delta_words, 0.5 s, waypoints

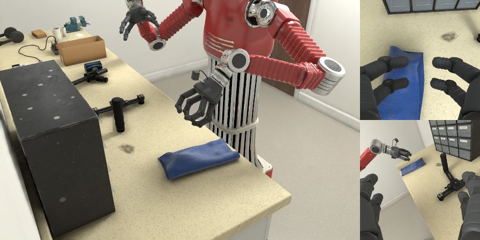R -179 396 1357, 18 25 -95, -94 33 -9, 126, tips 18 -74 147, 18 74 147, -18 74 147, -18 -74 147. L 2 537 856, -66 68 -33, -43 2 90, 32, tips 18 24 131, 18 -24 130, -18 -25 130, -18 24 131. Camera 666, -1 53 85, 100 3 0

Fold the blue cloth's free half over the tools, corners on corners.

R right 0 tipaway 0 L right 57 up 37 away 23 ccw 1 tipleft 1 open 1i500500500m500499500r500501500
